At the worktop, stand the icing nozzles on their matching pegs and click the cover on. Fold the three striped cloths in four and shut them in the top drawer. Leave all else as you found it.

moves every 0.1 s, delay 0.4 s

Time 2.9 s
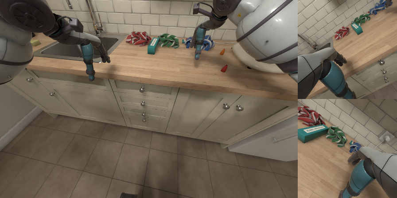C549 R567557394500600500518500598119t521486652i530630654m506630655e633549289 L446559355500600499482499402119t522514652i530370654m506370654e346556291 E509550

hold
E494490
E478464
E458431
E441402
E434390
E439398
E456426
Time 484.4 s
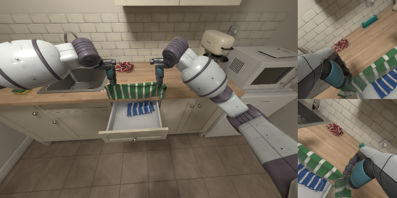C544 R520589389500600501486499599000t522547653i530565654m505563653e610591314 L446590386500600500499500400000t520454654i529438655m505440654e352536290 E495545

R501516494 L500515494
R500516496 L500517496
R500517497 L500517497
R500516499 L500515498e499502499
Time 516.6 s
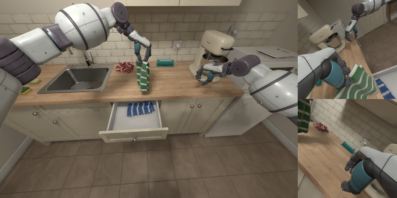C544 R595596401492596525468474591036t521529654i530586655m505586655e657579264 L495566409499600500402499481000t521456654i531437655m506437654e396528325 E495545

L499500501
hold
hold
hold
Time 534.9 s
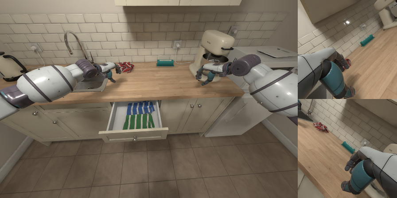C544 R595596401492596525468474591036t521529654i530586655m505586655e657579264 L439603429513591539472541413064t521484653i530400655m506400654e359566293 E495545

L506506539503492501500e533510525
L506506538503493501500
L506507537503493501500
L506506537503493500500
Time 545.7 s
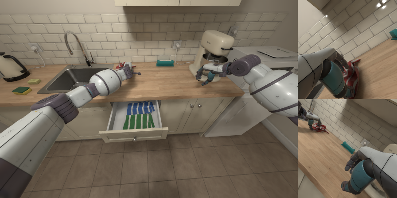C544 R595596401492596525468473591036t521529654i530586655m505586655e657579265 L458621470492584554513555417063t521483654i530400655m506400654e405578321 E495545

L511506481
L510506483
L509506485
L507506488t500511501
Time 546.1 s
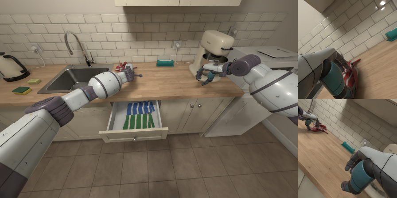C544 R595596401492596525468473591036t521529654i530586655m505586655e657579265 L462621462492584554513555417064t521485653i530400655m506400654e399580318 E495545

L505506491
L503506495e498500499
hold
hold
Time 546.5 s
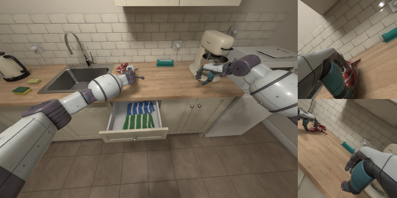C544 R595596401492596525468473591036t521529654i530586655m505586655e657579265 L465621455492584554513555417065t521485653i530400655m506400654e397582316 E495545

L501506499
Rt500497500i500503500m500503500 L501503499t501512500
R499500501t500494500i500507500m500507500 L501499499
R497500502t500493500i500508500m500508500 L500493499
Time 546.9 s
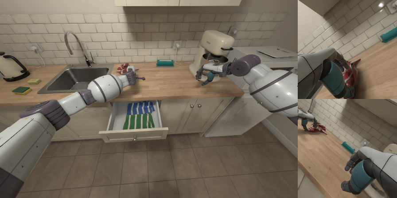C544 R595596401492596525468473591036t521529654i530586655m505586655e657579265 L466621453492584554513555417064t521484654i530400655m506400654e396581316 E495545

R494501503 L499488498
R491501504499500500500i500502500 L497483497499502500500t500500499
R488500505 L493482496498503500500t500492499
R479500508498500500500 L483480493497506500500t500490500e476481493
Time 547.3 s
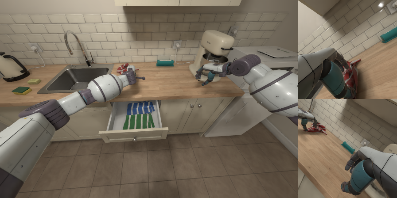C544 R595596401492596525468474591047t521525654i530592655m505592655e657579265 L466619453491584554513554417072t522492654i530400655m506400654e396581316 E495545

R469501510497500499500 L474479489495508500500e466476488
R460501513496500499500 L461476486495509499500t499496500e457473482
R453502515496500499500 L455479483494510499500e454474476
R449502516497500499500 L450479481494510499500e454472472
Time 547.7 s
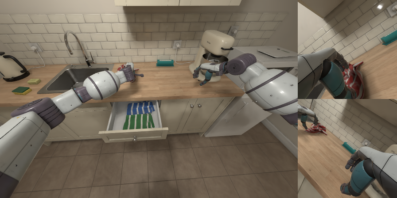C544 R589596403492597524468475592052t521522653i530594655m505595655e653583270 L463612451494585552509553415068t522489653i530400655m506400654e390576315 E495545

R449501517497500498500 L450480481494510499500e457470471
R452502516497500498500 L453484480494510500500
R455502516497500499500 L457487480493510500500
R457502517498500499500 L460489481493510500500
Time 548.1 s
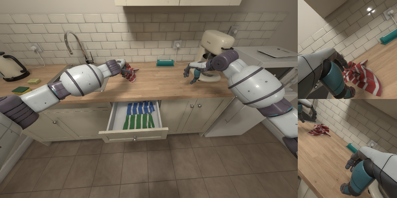C544 R573596408492598519468480593052t521522654i530594655m505595655e645587281 L449604445499588547499547412064t521485653i530400655m506400654e377568308 E495545

R458503518498500499500 L460490480493510500500
R457504518498500499500 L460492479493509501500e477476475
R457503518498500498500 L460493479493509501500e480477477
R461502517498500498500 L463495480493509500500
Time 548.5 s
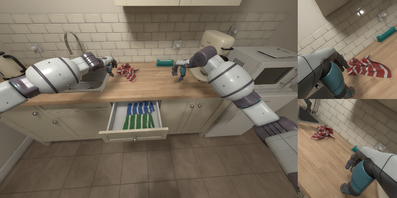C544 R552597417494599514468485594052t521522654i530594655m505595655e626592300 L428597436505592538484539409064t521485653i530400655m506400654e358554295 E495545

R465503516498500499500 L467496481494508500500
R473502513 L474498485495506501500
R481502509499500500500 L482499489496505501500
R491501505 L491500494
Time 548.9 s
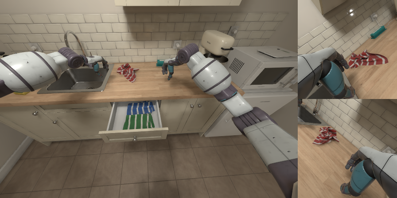C544 R534599425496599510468490594052t521522654i530594655m505595655e611592313 L412594428508595529472530409064t521485653i530400655m506400654e349546285 E495545

hold
hold
hold
R486501504500501499500
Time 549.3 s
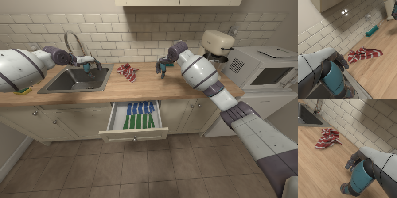C544 R526599429497600507468492594052t521522654i530594655m505595655e603591318 L403593423509597524465526410064t521485653i530400655m506400654e346545281 E495545

R471502510499502499500
R456503515499502499500
R449504518499503499500e457492521
R446506517499503499500e453491520
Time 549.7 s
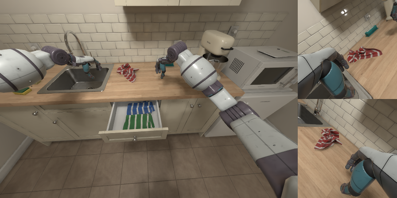C544 R525599429497600508468491594052t521522654i530594655m505595655e603591318 L403593423509597524465525410064t521485653i530400655m506400654e346545281 E495545

R450506517499503499500e453490517
R453507516499503500500e454491514
R456509516500503500500e456491512
R460510515500504499500
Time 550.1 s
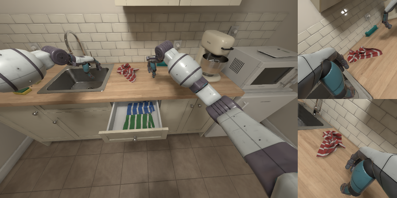C544 R505601436498600505472495596052t521522654i530594655m505595655e584588327 L403593422509597524465525410064t521485653i530400655m506400654e346545281 E495545

R463510515500504499500
R467511514500503499500
R470512513500503499500
R474513512500503500500
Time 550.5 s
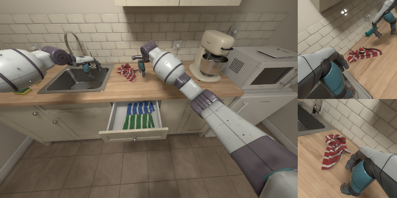C544 R486605444499600503476497597052t521522654i530594655m505595655e565584333 L403593423509597524465525410064t521485653i530400655m506400654e346545281 E495545

R476515511500503500500
R481517510500503500500
R484515508500502500500
R489512506500502500500
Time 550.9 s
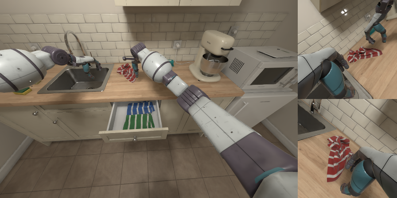C544 R473610450500600501481499598052t521522654i530594655m505595655e549579336 L403593423509597524465525410064t521485653i530400655m506400654e346545281 E495545

R493509504
R497505502
R499502501
hold
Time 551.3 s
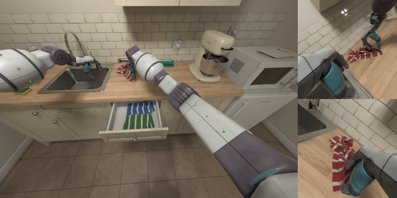C544 R466616453500600499484501599052t521522654i530594655m505595655e539577336 L403594423509597524465525410064t521485653i530400655m506400654e346545281 E495545

hold
R500503500
R500506500
R500509500
R499510501
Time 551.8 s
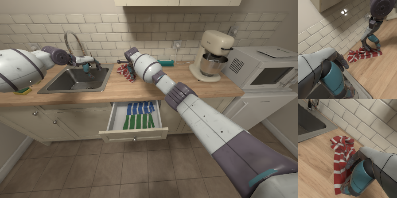C544 R466618454500600500484500599052t521522654i530594655m505595655e537576336 L403593423509597524465525410064t521485653i530400655m506400654e346545281 E495545

R499511501
R500510501
R500510501
R500508501
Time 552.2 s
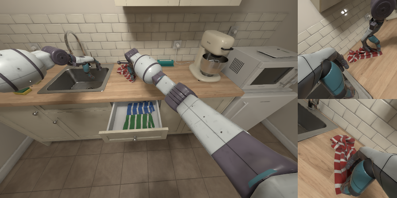C544 R466620454500600500484500599052t521522654i530594655m505595655e537578335 L403593423509597524465525410064t521485653i530400655m506400654e346545281 E495545

R500507501
R500505500
R500506500500501500500
hold
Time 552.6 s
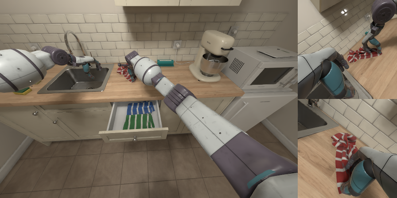C544 R465624454500600500484500599052t521522654i530594655m505595655e536578335 L403593423509597524465525410064t521485653i530400655m506400654e346545281 E495545

Rm501500500
Rt501499500i500501500
Rt501503500i500499500m500498500
Rt501506500i500495500m500495500
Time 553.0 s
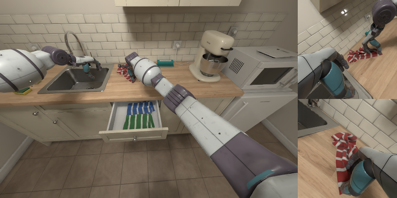C544 R465625455500600501485499599051t521522653i530594655m505594654e535579335 L403593423509597524465525410064t521485653i530400655m506400654e346545281 E495545

Rt501505500
Rt500505500m500495500
Rt500505500i500495500m500495500
Rm500495500
Rt501505500i500495500m500495500
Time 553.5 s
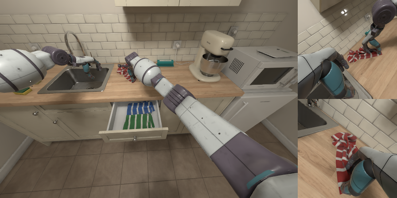C544 R465625455500600500485500599045t521525653i530591655m506590654e535579335 L403593423509597524465525410064t521485653i530400655m506400654e346545281 E495545

Rt501505500i500495500m500495500
Rt501506500m500495500
Rt500506500i500495500m500495500
Rt500506500i500495500m500495500
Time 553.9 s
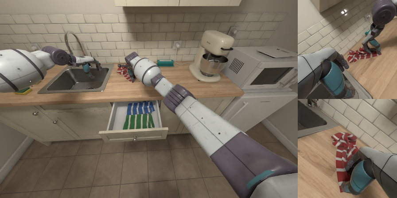C544 R465625455500600500485500599037t521528654i530586654m506585654e535579335 L403593423509597524465525410064t521485653i530400655m506400654e346545281 E495545

Rt500506500i500495500m500495500
Rt501506500i500495500m500495500
Rt501507499i500495500m500495500
R501506501t501507499i500495500m500495500
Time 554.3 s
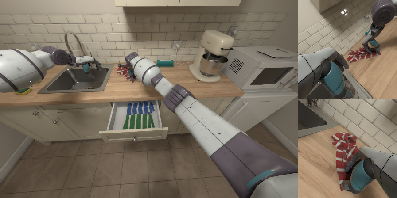C544 R465625455500600500485500599027t521533654i530581655m506579654e535579335 L403593423509597524465525410064t521485653i530400655m506400654e346545281 E495545

Rt500507500i500495500m500495500
Ri500495500m500495500
Rt500504500i500495500m500495500
Rt500506500i500495500m500495500
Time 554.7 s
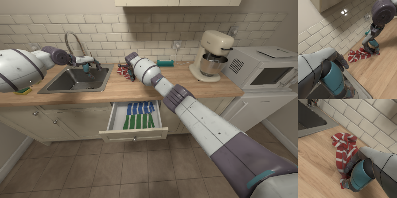C544 R465625455500600500485500599014t521539653i530575655m506573655e535579335 L403593423509597524465525410064t521485653i530400655m506400654e346545281 E495545

Rt500507500i500494500m500495500
Ri500494500m500495500
Rt500508499i500494499m500495499
Rt500505498i500497499m500498499
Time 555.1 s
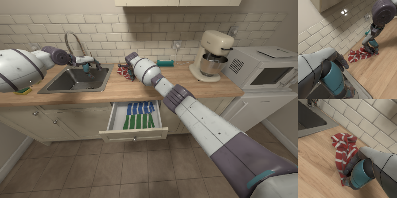C544 R465625455500600500485500599006t521543654i530570655m506568655e535579335 L403593423509597524465525410064t521485653i530400655m506400654e346545281 E495545

Rt501511497i500493498m500497499
Rt502516495i499490497m500496498
Rt502519494i499488496m500495498
hold
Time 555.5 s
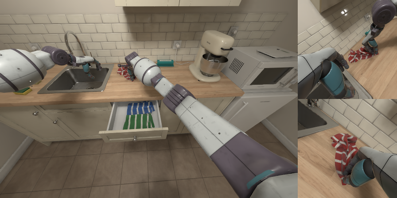C544 R465625455500600500485500599000t521546655i530565655m506563655e535579335 L403593423509597524465525410064t521485653i530400655m506400654e346545281 E495545

hold
R501502500m501495498
R502498500
R503492500
R503487498500499500500e509496503
R503485497
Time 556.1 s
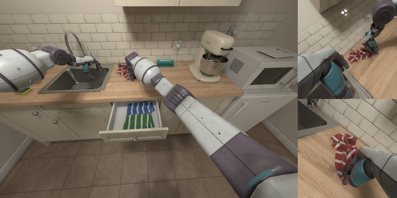C544 R465625455500600500485500599000t521547654i530565655m505562654e536579335 L403593423509597524465525410064t521485653i530400655m506400654e346545281 E495545

R505486496
R506487495500498500500
R509489495501497500500
R511490494502496501500
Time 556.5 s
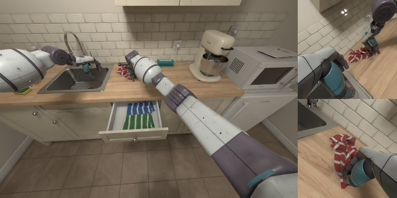C544 R466621454500600500484500599000t521547654i530564655m506562655e539578335 L403593423509597524465525410064t521485653i530400655m506400654e346545281 E495545

R514490492502496501500
R517490490501496501500
R519490489501496500500
R521491488501496500500
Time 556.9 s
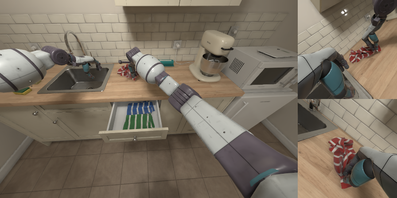C544 R469616452500600501482499598000t521547654i530564655m506562655e543579336 L403593423509597524465525410064t521485653i530400655m506400654e346545281 E495545

R524492487501496501500
R527493486501496501500
R528492486501497501500
R528494485500497501500e533506493
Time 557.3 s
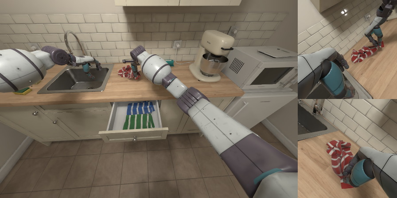C544 R476611448499600505475495597000t521547654i530564655m506562655e557584334 L403593423509597524465525410064t521485653i530400655m506400654e346545281 E495545

R526495486500497500500
R521496489500497500500
R515498492500498500500
R508498496
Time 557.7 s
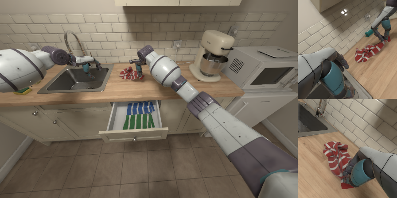C544 R487608441498600508471492595000t521547654i530564655m506562655e571589330 L403593423509597524465525410064t521485653i530400655m506400654e346545281 E495545

hold
hold
hold
hold
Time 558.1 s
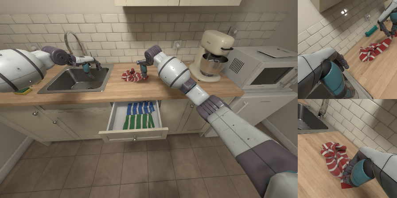C544 R495606437498600509467491594000t521547654i530564655m506562655e579590328 L403593423509597524465525410064t521485653i530400655m506400654e346545281 E495545

hold
R498492500501499501500
R496483501502499501500
R495473501503499501500
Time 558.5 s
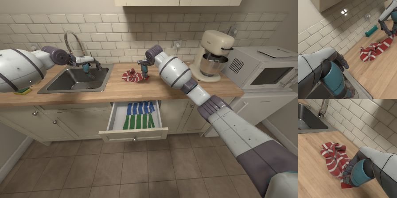C544 R495606437498600508468491594000t521547654i530564655m506562655e579590328 L403593423509597524465525410064t521485653i530400655m506400654e346545281 E495545

R495469500504499502500
R495466500504499502500
R496466500504499502500 L500500500
R496464500505498502500e503487506
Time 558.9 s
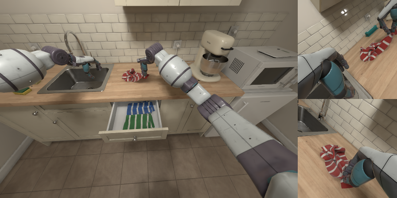C544 R494599437496599511467488594000t521547654i530564655m506562655e579588329 L403593423509597524465525410064t521485653i530400655m506400654e346545281 E495545

R497465500505498502500e504487505
R498466499504499502500
R499465499504499502500
R500467498505499502500
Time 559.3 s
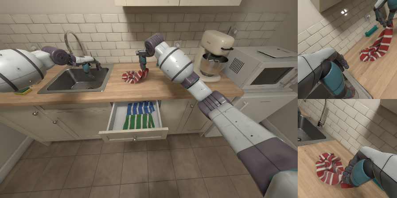C544 R492584437493598518465481592000t521547654i530564655m506562655e579584331 L403593423509597524465525410064t521485653i530400655m506400654e346545281 E495545

R501466498506499503500
R502465496506499503500
R503466493507499503500
R504467490507499503500
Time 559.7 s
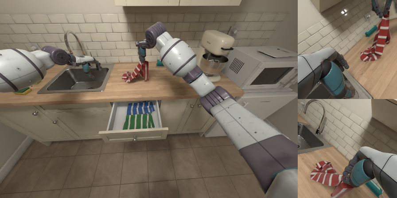C544 R491570437490597524464474590000t521547654i530564655m506562655e580579332 L403593423509597524465525410064t521485653i530400655m506400654e346545281 E495545

R505467488507499503500e513495499
R506466488507499503500e513494499
R506467487507499503500e511495498
R507467487507499504500
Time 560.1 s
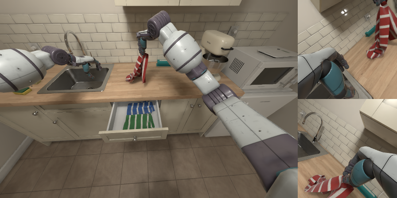C544 R492555435486593533464464586000t521547654i530564655m506562655e583577332 L403593423509597524465525410064t521485653i530400655m506400654e346545281 E495545

R507468487506499504500
R506471487506499503500
R505470488506499503500
R506470489506500503500
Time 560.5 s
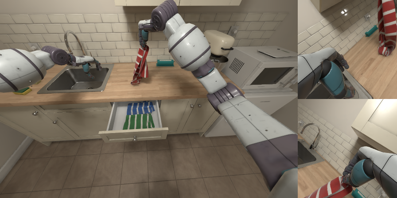C544 R494542430482589542465454582000t521547654i530564655m506562655e586575332 L403593423509597524465525410064t521485653i530400655m506400654e346545281 E495545

R506471489506500503500
R506472488506500503500
R506472488506500503500
R506472489506500503500
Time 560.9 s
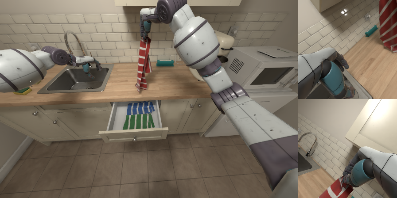C544 R497528425477583551467444576000t521547654i530564655m506562655e590574331 L403593423509597524465525410064t521485653i530400655m506400654e346545281 E495545

R506474489506500502500e508494499
R506477489506500502500e509494499
R506480490505500502500
R505485493503500502500
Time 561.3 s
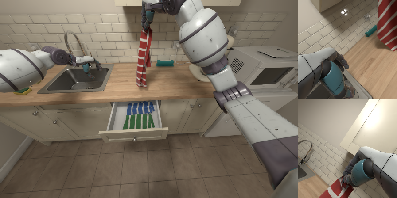C544 R499516420474577558469436571000t521547654i530564655m506562655e592572331 L403593423509597524465525410064t521485653i530400655m506400654e346545281 E495545

R504488495503500502500
R502494497
R500498499
hold
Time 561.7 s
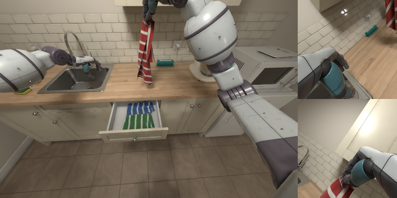C544 R501506416472572564471431566000t521547654i530564655m506562655e595570331 L403593423509597524465525410064t521485653i530400655m506400654e346545281 E495545

hold
hold
hold
hold
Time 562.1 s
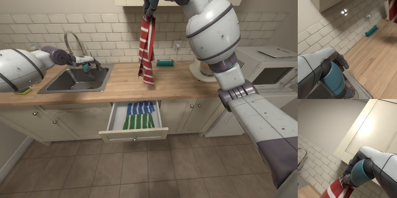C544 R502505415471571565472429565000t521547654i530564655m506562655e596570331 L403593423509597524465525410064t521485653i530400655m506400654e346545281 E495545

hold
hold
hold
hold
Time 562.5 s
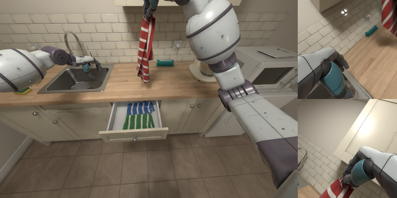C544 R502505415471571565472429565000t521547654i530564655m506562655e595570331 L403593423509597524465525410064t521485653i530400655m506400654e346545281 E495545

hold
hold
hold
hold
